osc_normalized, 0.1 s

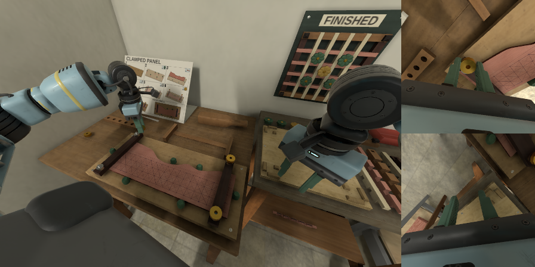R 466 -72 940, -1 0 -100, 44 90 0, 40. L 478 464 885, -1 0 -100, -75 -66 0, 29. Base. Head 29 41. Camera 215 40 1230, 66 36 -66, 48 -88 0

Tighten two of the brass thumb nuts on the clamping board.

[0.035, 0.134, -0.028, -0.002, -0.001, 0.281, 0.28, 0.000, 0.000, 0.000, 0.000, 0.000, 0.000, 1.00, 0.000, 0.000, 0.000, 0.000, 0.000]
